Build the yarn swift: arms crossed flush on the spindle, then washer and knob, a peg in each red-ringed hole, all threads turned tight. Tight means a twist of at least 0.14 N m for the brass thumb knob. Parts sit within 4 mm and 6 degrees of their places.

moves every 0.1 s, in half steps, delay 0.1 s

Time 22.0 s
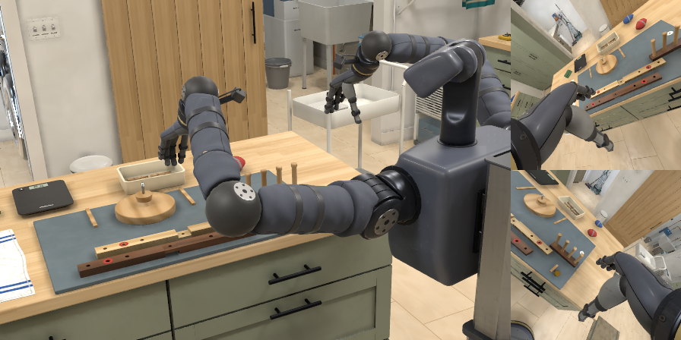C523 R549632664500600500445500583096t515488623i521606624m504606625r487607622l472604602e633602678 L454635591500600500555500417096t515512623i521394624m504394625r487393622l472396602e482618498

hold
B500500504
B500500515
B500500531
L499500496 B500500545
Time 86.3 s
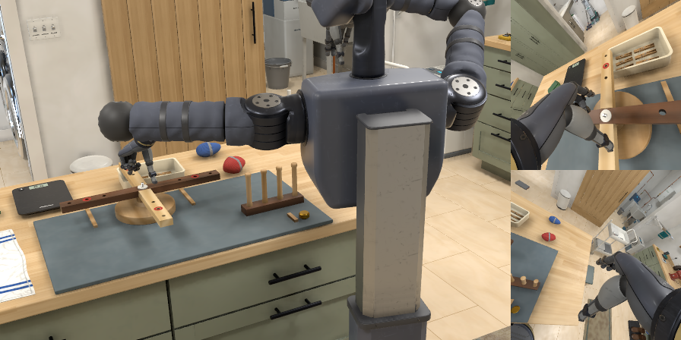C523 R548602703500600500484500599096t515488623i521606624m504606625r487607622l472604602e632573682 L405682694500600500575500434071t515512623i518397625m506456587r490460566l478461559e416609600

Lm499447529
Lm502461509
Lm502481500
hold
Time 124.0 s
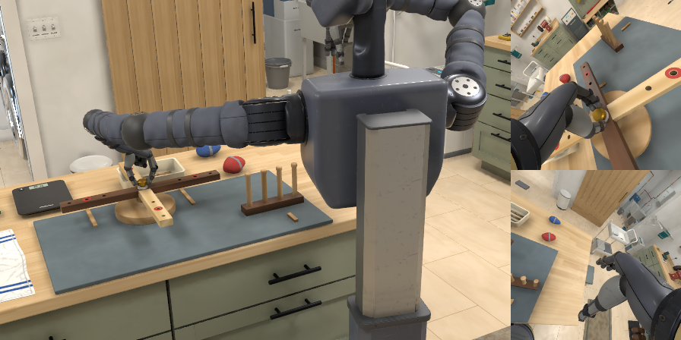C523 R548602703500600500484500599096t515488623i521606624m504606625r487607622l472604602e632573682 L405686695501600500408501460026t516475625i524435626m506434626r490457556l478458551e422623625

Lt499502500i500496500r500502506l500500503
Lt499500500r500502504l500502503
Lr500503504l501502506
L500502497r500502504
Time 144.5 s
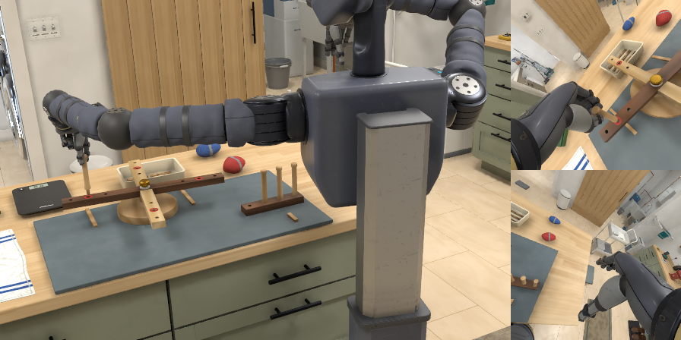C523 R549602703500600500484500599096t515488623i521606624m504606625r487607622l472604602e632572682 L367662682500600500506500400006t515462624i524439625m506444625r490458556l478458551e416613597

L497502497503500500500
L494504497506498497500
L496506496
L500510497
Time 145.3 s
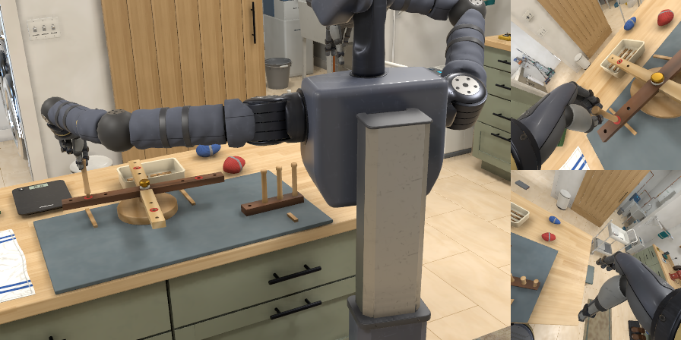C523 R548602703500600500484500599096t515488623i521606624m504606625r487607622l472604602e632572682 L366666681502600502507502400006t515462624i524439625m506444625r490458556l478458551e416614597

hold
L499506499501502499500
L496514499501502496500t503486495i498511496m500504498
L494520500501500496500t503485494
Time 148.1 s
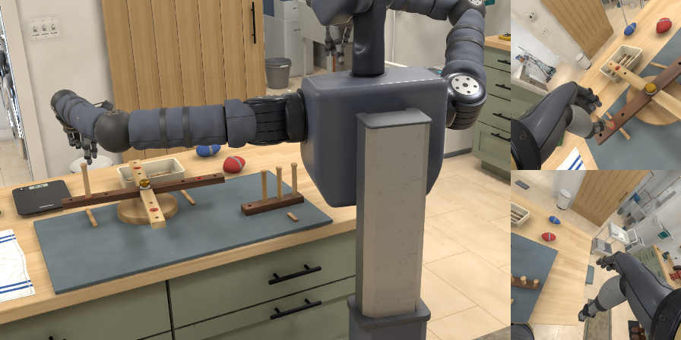C523 R548602703500600500484500599096t515488623i521606624m504606625r487607622l472604602e632572682 L375661682503600503511502401026t515474624i524433625m506432625r490460566l478460559e416612591

L622514509499486499500e506496455
L626514511499486499500e503502472
L624512512499486499500e502500484
L623512511499486499500e499500499
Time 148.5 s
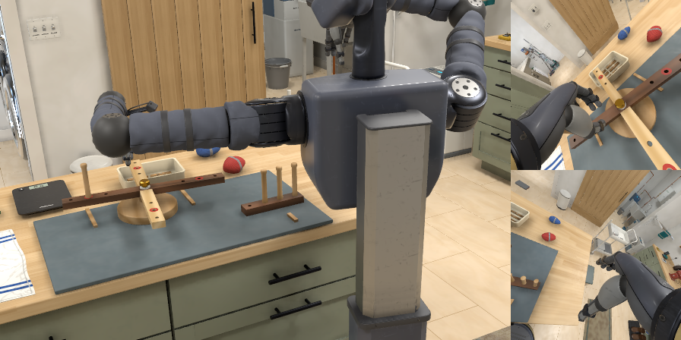C523 R549602703500600500484500599096t515488623i521606624m504606625r487607622l472604602e632573682 L402664684502600502521502402026t515474624i524433625m506432625r490460566l479461560e417611581

L626514511499486499500
L626514511500486500500
L623514511500486500500
L623514511497486500500e494512557
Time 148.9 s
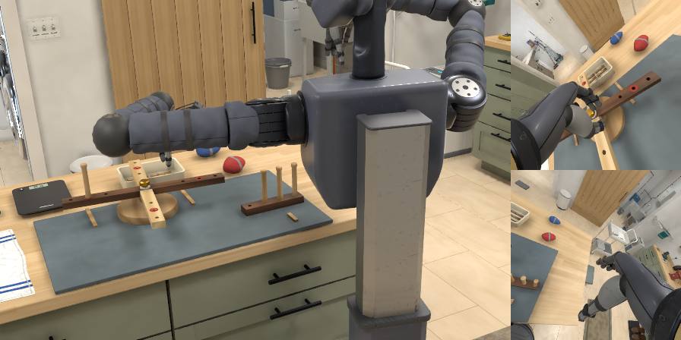C523 R549602703500600500484500599096t515488623i521606624m504606625r487607622l472604602e631573682 L430667686501600502531501405026t515474624i524433625m506432625r490460566l479461560e416612583

Re500496500 L623514511497484500500e497512576
L623514511500484500500e502516593
L623512511500486500500e510522608
L624514509499486499500e520524620
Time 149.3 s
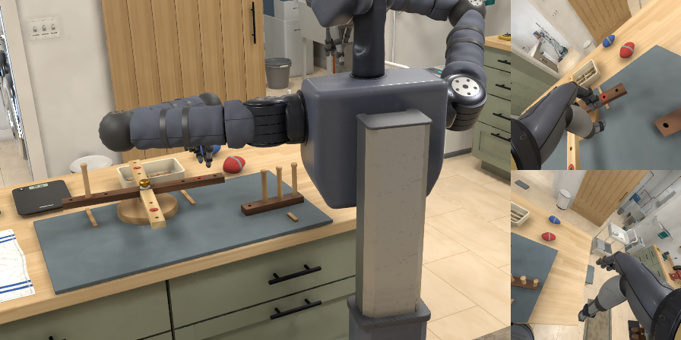C523 R548602703500600500484500599096t515488623i521606624m504606625r487607622l472604602e632573682 L457670688500600501542501409026t515474624i524433625m506432625r490460566l479461560e416615599

L622514509497486500500
L619514509499486501500
L612512508500486500500
L588510506499490499500
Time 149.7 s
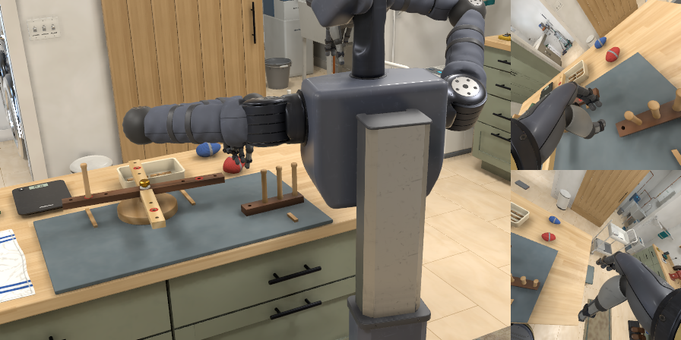C523 R548602703500600500484500599096t515488623i521606624m504606625r487607622l472604602e632572682 L484673690500600501551501414026t515474624i524433625m506432625r490460566l479461560e423621627

L558506505497494500500e543512564
L528504500500496500500e524504533
L507500499e506500509
hold
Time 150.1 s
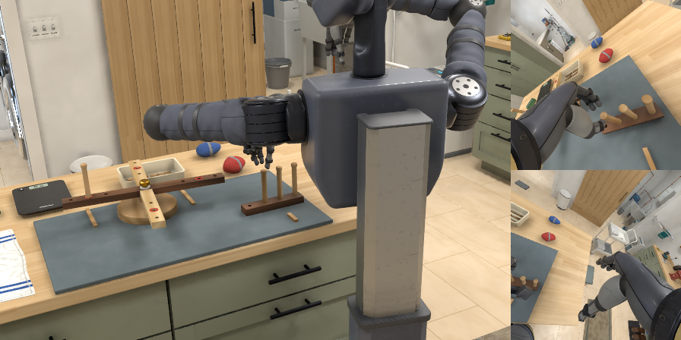C523 R549602703500600500484500599096t515488623i521606624m504606625r487607622l472604602e632572682 L495675691500600500556500417026t515474624i524433625m506432625r490460566l479461560e432625642

L500500500
hold
L500508500
L499518499497502500500
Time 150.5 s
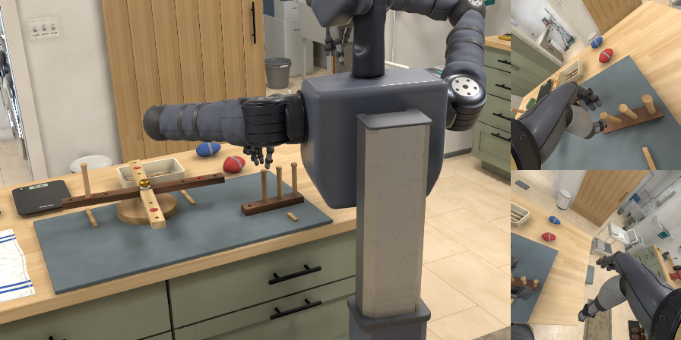C523 R549602703500600500484500599096t515488623i521606624m504606625r487607622l472604602e632573682 L495675691500600501555500417026t515474624i524433625m506432625r490460566l479461560e432625642

L497526497
L499530499t500499500i500503500m500502500
L500528500t500496500i500505500m500504500
L501522499i499506500m500504500
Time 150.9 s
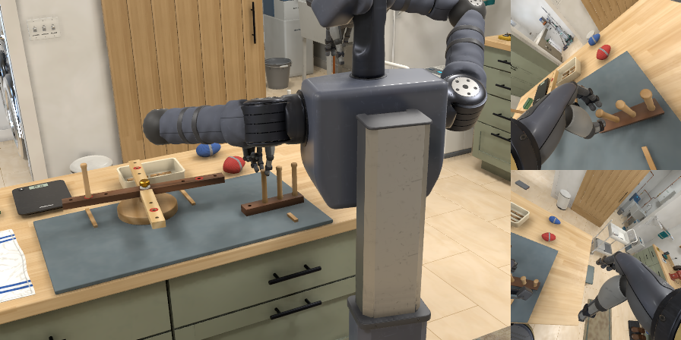C523 R548602703500600500484500599096t515488623i521606624m504606625r487607622l472604602e632573682 L494681691500600499555499416025t515473624i524434626m506433625r490460566l479461560e432627641

L501514499i499506500m500504500
L500506500t500497500i500506500m500504500
Li500506500m500504501
Lt500497500i500506499m500505500
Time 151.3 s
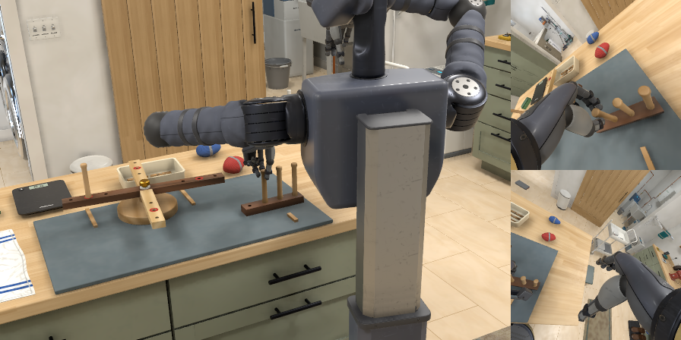C523 R549602703500600500484500599096t515488623i521606624m504606625r487607622l472604602e632573682 L494683691500600499555499416013t515469624i524442626m506439625r490460566l479461560e433629641

Lt500497501i500506500m500505500
Lt500501501i500501500m500506500
Lt500501500m500505500
Lt500496499i499503499m500501500
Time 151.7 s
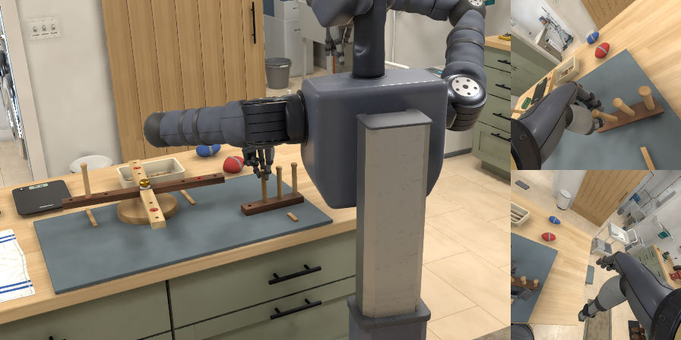C523 R549602703500600500484500599096t515488623i521606624m504606625r487607622l472604602e632573682 L494683691500600499555499416010t515470625i524445626m506445626r490460566l479461560e433629641

Lt500490497i499505498m500501498r500500499l500500499
Lt500488497i499506498r500500497l501500497
Lt501489497m499503498
Lr500500497
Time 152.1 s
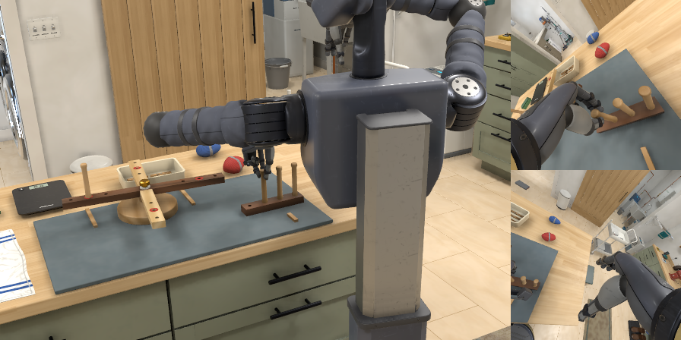C523 R549602703500600500484500599096t515488623i521606624m504606625r487607622l472604602e632573682 L494683691500600499555499416007t514467624i524446625m507443625r490460564l479461558e433629641

Lm500505498r500500497l501500497
Li499506498m500505498
L500486500r500500497
L500468500r500500497l500500498
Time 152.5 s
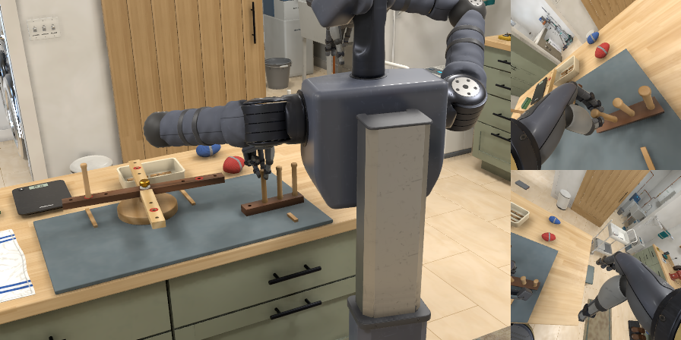C523 R549602703500600500484500599096t515488623i521606624m504606625r487607622l472604602e632573682 L494683691500600499555499416007t515467624i524446625m506444625r490460561l479461555e433629641

L484456507
L462452515e478462477
L436454526r500499498l500499499
L413458535
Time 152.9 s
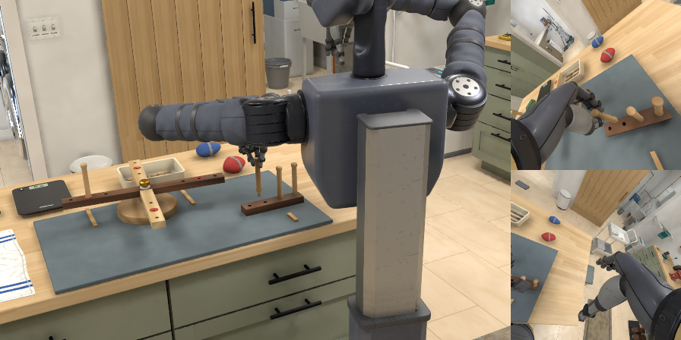C523 R549602703500600500484500599096t515488623i521606624m504606625r487607622l472604602e632573682 L487672694500600499555499416006t515467624i525447625m506444625r490460558l479461553e428622636

L401460542
L399458543t502490497i498505498r500499499l500499499
L399460543t502489497i498506498m500505498
L399462543t503488497r500499499l500499499
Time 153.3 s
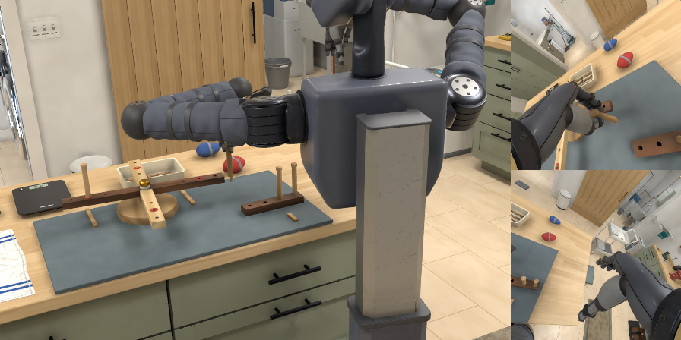C523 R548602703500600500484500599096t515488623i521606624m504606625r487607622l472604602e632573682 L467664702500600499555499416006t515466624i524447625m506444625r490459557l478460552e423618627

L399468543501498501500i498507498r499499499l500499499e488484470
L398474544m500506497e492482480
L395484544r499499499
L395490544
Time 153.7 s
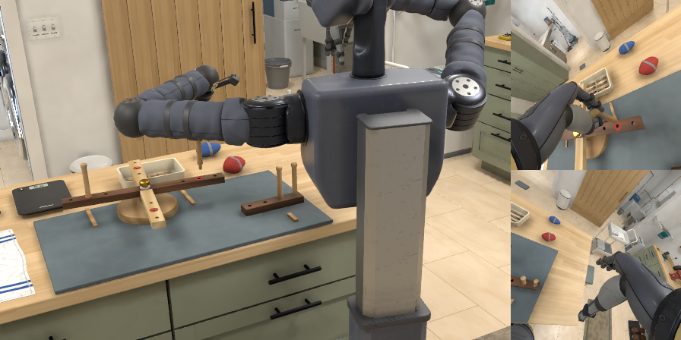C523 R549602703500600500484500599096t515488623i521606624m504606625r487607622l472604602e632573682 L444658712500600499555499417006t516466624i525447626m507444625r490458556l478458551e420614620

L395500544
L394508546
L395514544
L395516544
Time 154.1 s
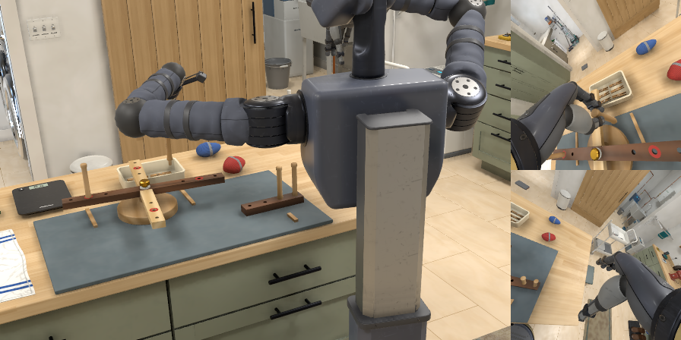C523 R549602703500600500484500599096t515488623i521606624m504606625r487607622l472604602e632573682 L420658723500600499555499417006t516466625i525447626m507444625r490458556l478458551e420614622

L399516543
L408514540
L428512532e522502545
L452510522e518494536
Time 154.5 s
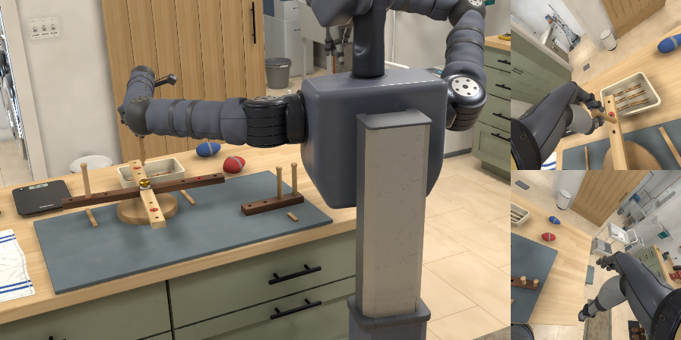C523 R548602703500600500484500599096t515488623i521606624m504606625r487607622l472604602e632573682 L398661731501600499555499417006t516466625i525447626m507444625r490458556l478458551e424616631

L476504513e513500518
Le504502504
hold
hold
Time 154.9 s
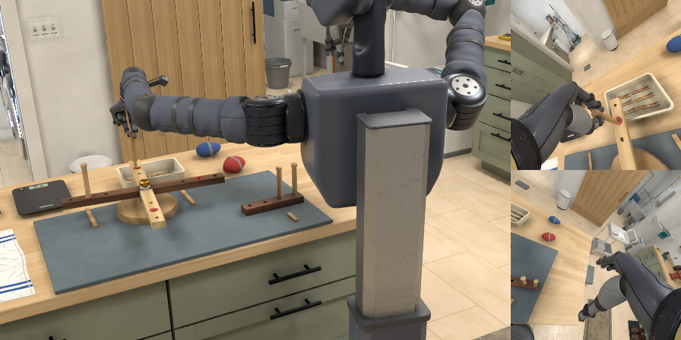C523 R549602703500600500484500599096t515488623i521606624m504606625r487607622l472604602e632572682 L393662734500600500555500417006t516466625i525447626m507444625r490458556l478458551e427616636

hold
hold
L503504503503500500500
L503506506504500499500
L503508503
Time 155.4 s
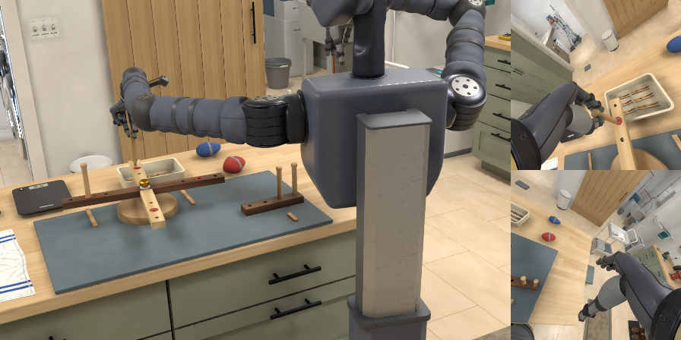C523 R549602703500600500484500599096t515488623i521606624m504606625r487607622l472604602e632573682 L394663734500600500555501417006t516466625i525447626m507444625r490458556l478458551e427616635

L501510501
L500512500t501488497i497508497m499505498r500499500
L500514500
hold
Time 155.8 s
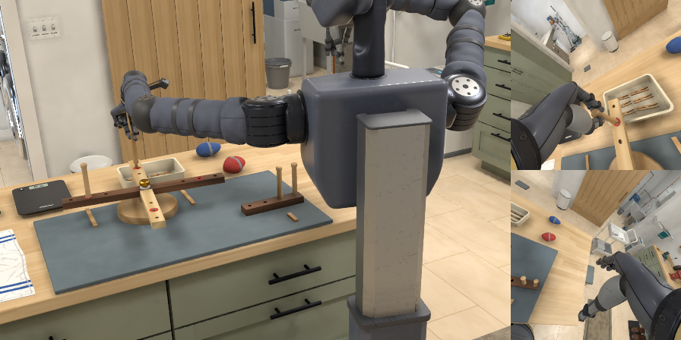C523 R548602703500600500484500599096t515488623i521606624m504606625r487607622l472604602e632573682 L394665735500600501555501417006t516466625i524447626m507444625r490458556l478458551e427617636

hold
hold
L501506501499500499500t502484494i498510495m500507496
L500514503496500499500t502483494i498511495m500508496
